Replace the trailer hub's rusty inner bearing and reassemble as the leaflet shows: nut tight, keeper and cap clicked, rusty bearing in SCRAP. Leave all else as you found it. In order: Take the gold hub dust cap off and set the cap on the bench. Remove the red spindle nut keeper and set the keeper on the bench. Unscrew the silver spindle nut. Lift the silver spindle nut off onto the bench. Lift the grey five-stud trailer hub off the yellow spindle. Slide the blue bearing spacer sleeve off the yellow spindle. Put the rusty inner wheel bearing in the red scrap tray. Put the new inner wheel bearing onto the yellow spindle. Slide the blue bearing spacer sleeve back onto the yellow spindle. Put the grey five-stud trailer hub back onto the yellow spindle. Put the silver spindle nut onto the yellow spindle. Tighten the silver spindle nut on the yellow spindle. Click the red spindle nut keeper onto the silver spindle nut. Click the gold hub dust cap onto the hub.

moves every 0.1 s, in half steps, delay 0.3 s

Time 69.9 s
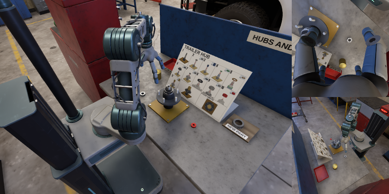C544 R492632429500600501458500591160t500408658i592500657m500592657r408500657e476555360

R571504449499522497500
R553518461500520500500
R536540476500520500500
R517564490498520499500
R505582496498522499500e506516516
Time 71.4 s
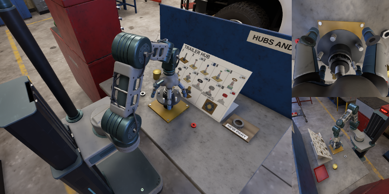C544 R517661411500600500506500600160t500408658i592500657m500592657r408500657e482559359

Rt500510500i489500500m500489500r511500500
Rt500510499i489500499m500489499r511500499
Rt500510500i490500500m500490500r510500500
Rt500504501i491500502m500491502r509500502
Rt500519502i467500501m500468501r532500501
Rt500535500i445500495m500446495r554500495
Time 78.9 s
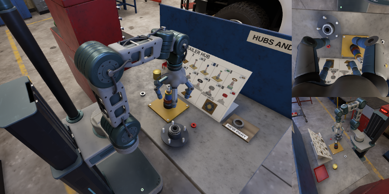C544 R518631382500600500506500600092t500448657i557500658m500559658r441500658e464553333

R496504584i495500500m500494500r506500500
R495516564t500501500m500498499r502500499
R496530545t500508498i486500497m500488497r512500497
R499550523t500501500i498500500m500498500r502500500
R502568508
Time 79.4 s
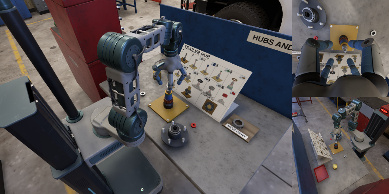C544 R517631407500600499506501600068t500457657i545500658m500544658r455500658e476554347

R500582500t500496501i505500501
R500584500e513514523
R500568500r499500500e509514516
R501546498
R499522497
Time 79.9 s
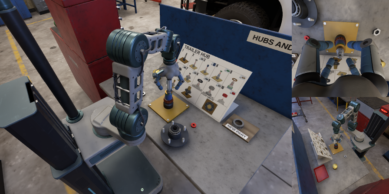C544 R517648411500600500505500600065t500458657i542500657m500542658r458500658e480555354

R500508500
hold
hold
Rt500512500i488500500m500488500r512500500
hold
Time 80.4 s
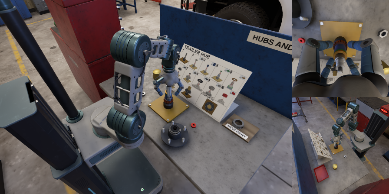C544 R517656411500600500506500600066t500457657i542500657m500542658r457500658e482557357

Rt500512500i488500500m500487500r513500500
Rt500512500i488500500m500488500r513500500
Rt500503499i496500498m500495498r505500498
Rt500506496i490500495m500490495r510500495
Rt500512494i482500491m500481491r518500491
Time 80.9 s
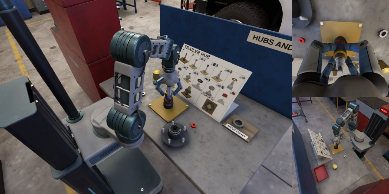C544 R517656411500600500506500600040t500470658i530500658m500529658r470500658e482557357

Rt500514494i479500490m500478490r521500490
Rm500479490
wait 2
R500478500
R500452500
R500424500
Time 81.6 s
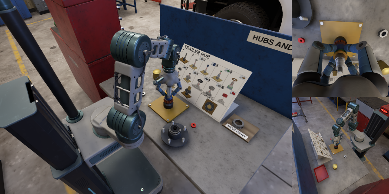C544 R517656411500600500505500600035t500473656i527500656m500526657r473500657e482557358

R500406500
R500402500
R499408502
R493426510
R487446523
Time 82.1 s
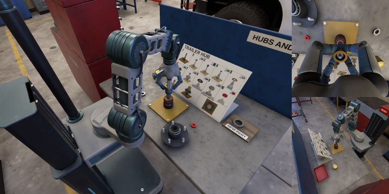C544 R517642411501600500506500600035t500473656i527500656m500526657r473500657e479555353

R476470542
R467486560
R456498576
R449502589
R446508594
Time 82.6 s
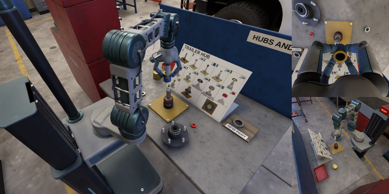C544 R514625416500600500506500600035t500473656i527500656m500526657r473500657e478554353

R447520592
R452540581
R459562571502500501500e503520563
R470582552e502526554
R480596533
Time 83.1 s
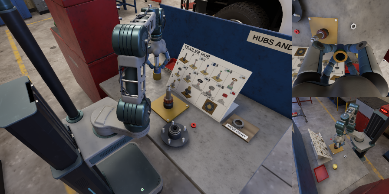C544 R501627438500600500506500600035t500473656i527500656m500526657r473500657e481556369

R492604516
R498606503
R501604498
R502598497
R502580497
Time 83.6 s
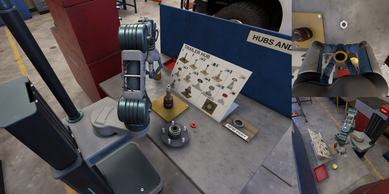C544 R494649451500600500506500600034t500473656i527500656m500526657r473500657e482561383

R502558497
R501536498
R501524498
hold
R501502498
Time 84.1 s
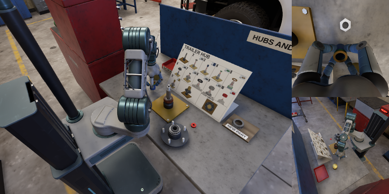C544 R494672450500600500506500600034t500473656i527500656m500526657r473500657e483567391

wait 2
R500500500t500506498i490500496m500489496r510500496
Rt500499500i500500499m500499500r501500500
Rt500498500i502500500m500502500r498500500
Rt500496500i504500500m500504500r496500500
Rt500490500i510500500m500512500r489500500
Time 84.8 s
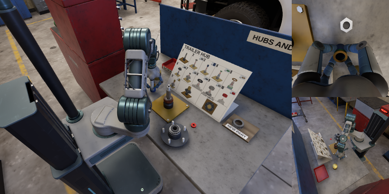C544 R494676450500600500506500600035t500472657i527500656m500527657r473500657e484568393

Rt500484501i516500501m500518500r483500500
Rt500488501i513500501m500514500r486500500
Rr492500500
Rt500498500
hold
R500486500
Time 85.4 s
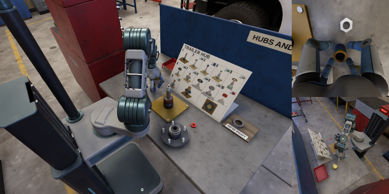C544 R494676450500600500506500600068t500457658i542500657m500543658r457500657e484568393

R500464500
R500436500
R500414500
R501398498
R502392497e494478459
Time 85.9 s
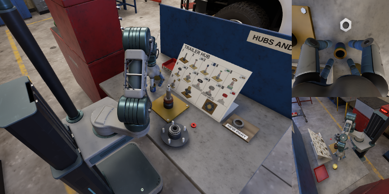C544 R494671450500600500506500600072t500455658i545500658m500546657r455500657e484567391

R507394486e495482458
R516400470
R528414451
R541432433
R548454419
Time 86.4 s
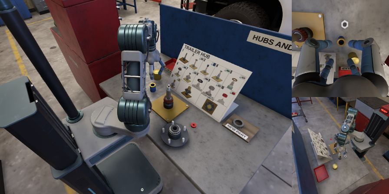C544 R495644448500600501506499600072t500455658i545500658m500546657r455500657e482560381

R552474409
R553490408
R552496409
R545502419
R538510434
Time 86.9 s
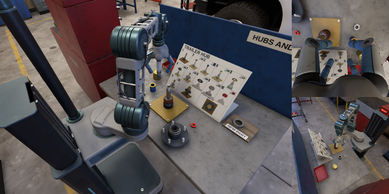C544 R506631429500600501506499600072t500455658i545500658m500546657r455500657e481556363

R528526456
R516546477
R506568492
R501588498
R500600500
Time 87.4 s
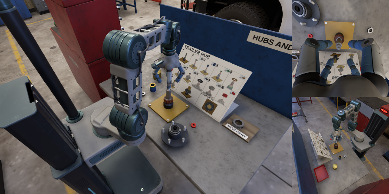C544 R516634412500600501506499600072t500455658i545500658m500546657r455500657e478554352

R500600500e517520531
R498584499
R498562499
R500536500
R500516500
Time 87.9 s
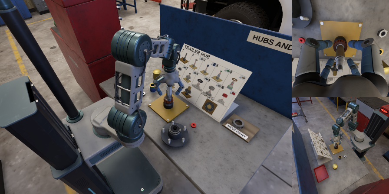C544 R517658411500600500506500600072t500455658i545500658m500546657r455500657e482557358

R500502500
hold
hold
Rt500512500i488500500m500488500r512500500
hold
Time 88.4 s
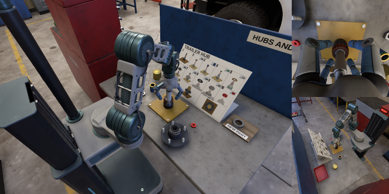C544 R517665411500600500506500600072t500455658i545500658m500546657r455500657e484559361

Rt500513500i488500500m500488500r512500500
Rt500502499i498500499m500498499r502500499
Rt500506497i491500496m500492497r508500497
Rt500511495i482500492m500483493r517500493
Rt500514494i478500491m500479491r521500491
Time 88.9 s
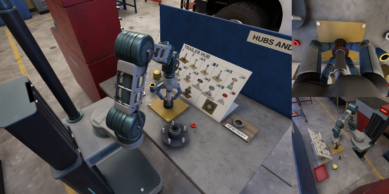C544 R517665411500600500506500600051t500465658i535500658m500535658r465500658e484559361

Rt500513495
Rm500480492r520500492
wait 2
R500478500
R500452500
R500424500
R500404500
R500394500
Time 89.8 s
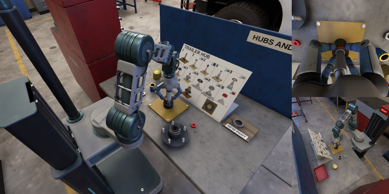C544 R517664411500600500506500600047t500467656i533500656m500534656r467500656e484559360

R499396502
R498412503
R495432511
R488458528
R480478551500500500500
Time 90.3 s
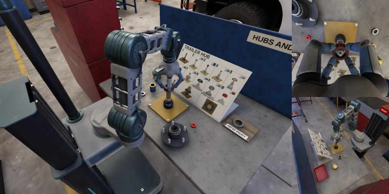C544 R517640411500600501506499600047t500467656i533500656m500533656r467500656e479555352

R471492575501500498500
R467498591
R466500600503500499500
R470500605504500498500
R476500607
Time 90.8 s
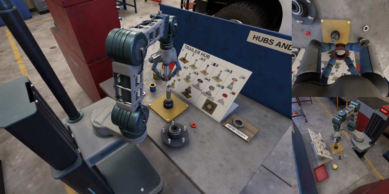C544 R513629421501600501506499600047t500467656i533500656m500533656r467500656e480554357

R482500609504500498500e516524591
R492500611
R501498609504500498500
R512498610504500498500
R521500608504500498500
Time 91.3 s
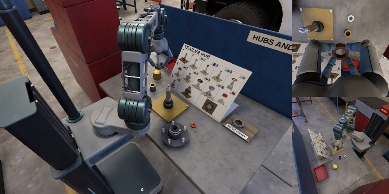C544 R506629449502600502506498600047t500467656i533500656m500533656r467500656e484558378

R534500603505500496500
R545500601
R556500596504500498500
R564500587504500498500
R566500574505500496500
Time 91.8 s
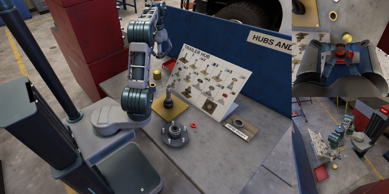C544 R509629477503600505506495600047t500467656i533500656m500533656r467500656e488566405

R564502563
R564512555
R567534555502500497500
R563560550
R549584538502500497500e533584537
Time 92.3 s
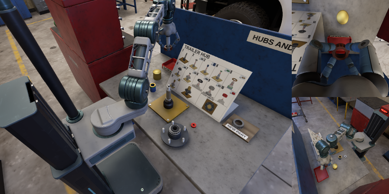C544 R525629499504600507506493600047t500467656i533500656m500533656r467500656e492576430

R533598522e540590505
R520604509e534590492
R508596503
R502576501
R502548497
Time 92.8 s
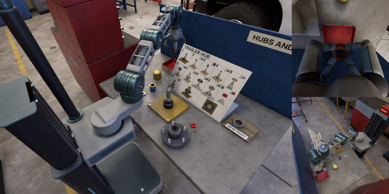C544 R538646510505600508506492600047t500467656i533500656m500533656r467500656e498594445

R502520497
hold
R500498500
hold
R500500500
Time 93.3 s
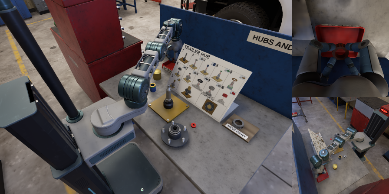C544 R539663511506599508506492599047t500467656i533500656m500533656r467500656e501608442

R500512500
R501528498e505512489
R499544497e506518487
R499548497
R498544499
R500534500
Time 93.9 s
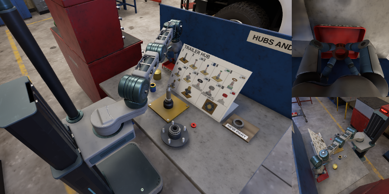C544 R539666511506599508506492599047t500467656i533500656m500533656r467500656e502609442

R501524498
R500518500
R500510500
hold
hold
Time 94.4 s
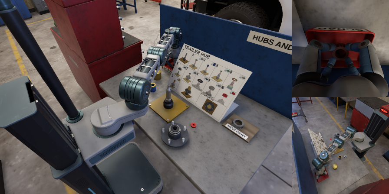C544 R539677510506599508506491599047t500467656i533500656m500533656r467500656e503614440

R500502500t500510496i483500493m500483493r517500493
Rt500504499i493500498m500493498r507500498
Rt500499500i501500500m500501500r499500500
R501500498t500497500i503500500m500503500r497500500
Rt500495500i505500500m500505500r495500500
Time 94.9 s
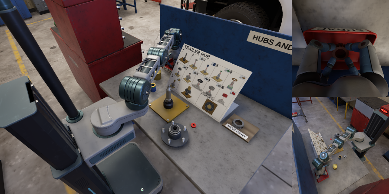C544 R539678510506599508506491599047t500467656i533500656m500534656r467500656e503615440

Rt500488500i512500500m500512500r489500500
Rt500490501i510500501m500510501r490500501
hold
R500498500
R500480500
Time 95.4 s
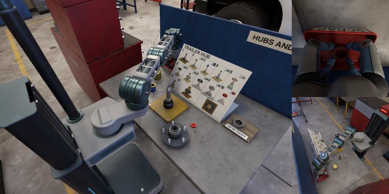C544 R539678510506599508506491599060t500460656i539500657m500539657r461500657e503615440

R500454500i501500500
R500424500500502500500
R500404500
R497396501500502500500
R497396498500502500500
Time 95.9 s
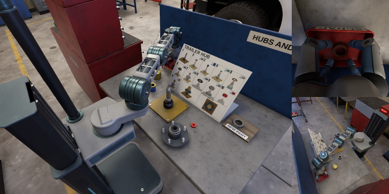C544 R539674510506599508506491599073t500454657i546500658m500546657r454500657e503613440

R495400494500502500500
R491404492500504500500
R482412480
R469422467
R465446455497502501500
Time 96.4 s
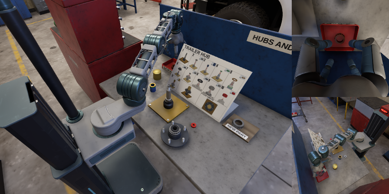C544 R538648510506599509507491599073t500454657i546500658m500546657r454500657e499596443

R463474451499504502500
R462494453e506464424
R465496435499502502500e502462415
R461494415499502502500
R468498398498502503500
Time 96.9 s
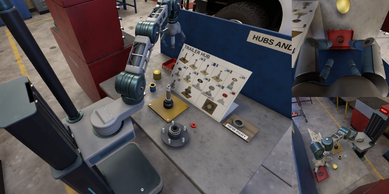C544 R531631502506599509510491599073t500454657i546500658m500546657r454500657e493578434

R484500388498504503500
R497500387
R509500387498502503500
R519500387497504505500
R526502390
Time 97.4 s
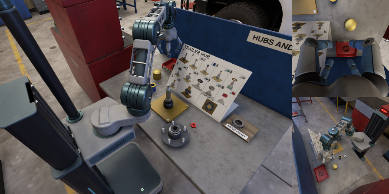C544 R523631479506600508513492599073t500454657i546500658m500546657r454500657e492567408

R531500393498502503500
R537498392496502502500
R540500392496504502500
R542502396
R546500396499502502500
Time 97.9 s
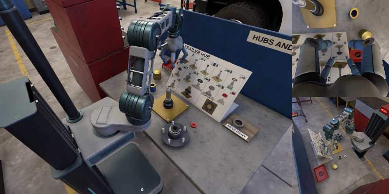C544 R528631450504600506515493599073t500454657i546500658m500546657r454500657e491559383

R550498398499504502500
R551500399
R553500401497504501500e506504456
R556500403
R560500405497502501500
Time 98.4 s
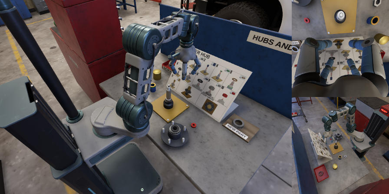C544 R539631422503600505518494598073t500454657i546500658m500546657r454500657e490556366

R565500408497504501500
R568500411496504502500
R573500414
R577500419497502501500
R585500428498504499500
